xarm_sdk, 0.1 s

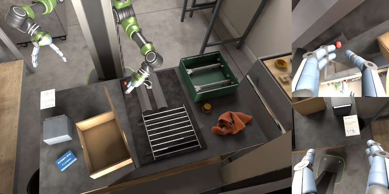R 373 -143 219, 48 13 -87, 26 -97 0, 126, tips 0 -75 146, 12 74 147, -12 74 147. L 427 262 73, 0 -50 -87, 93 -33 19, 22, tips 0 20 146, 12 -19 147, -12 -19 147. Base. Camera 1009 386 982, -50 -2 -86, -5 100 0
right.set_servo_cartesian([373.1, -142.7, 219.3, 180.0, -29.9, 14.9])
right.set_gripper_position(850)
right.move_thumb(0.0, -74.9, 145.6)
right.move_index(11.5, 73.7, 146.7)
right.move_middle(-11.5, 73.6, 146.7)
left.set_servo_cartesian([426.8, 262.3, 72.8, 167.7, 27.6, 64.8])
left.set_gripper_position(148)
left.move_thumb(0.0, 20.1, 146.0)
left.move_index(11.5, -19.3, 147.0)
left.move_middle(-11.5, -18.7, 147.0)
base.move(0.0, 0.0, 0.0)

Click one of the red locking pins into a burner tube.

right.set_servo_cartesian([373.0, -143.0, 219.2, 179.9, -29.9, 14.9])
left.set_servo_cartesian([427.2, 261.7, 74.9, 169.1, 25.2, 66.0])
left.set_gripper_position(147)
left.move_thumb(0.0, 20.4, 145.9)
left.move_index(11.5, -18.9, 146.9)
left.move_middle(-11.5, -19.1, 147.0)
base.move(0.1, -0.1, 0.0)
